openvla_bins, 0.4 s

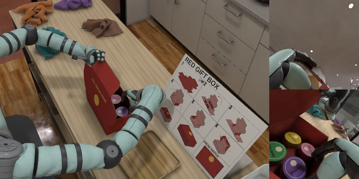R -31 67 1276, -28 64 71, -44 -75 50, 53, tips 13 6 105, 18 72 106, 4 72 105. L -154 -95 1211, 9 73 -67, -47 63 62, 56, tips 7 -6 104, 18 -73 105, 5 -77 105. Base. Camera 1897, 0 -68 -74

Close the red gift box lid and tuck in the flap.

128 128 128 128 128 128 168 128 128 128 128 128 128 128 128 128 144 131 142 123 73 195 110 128 121 127 128 133 128 128 132 128 128 128 128
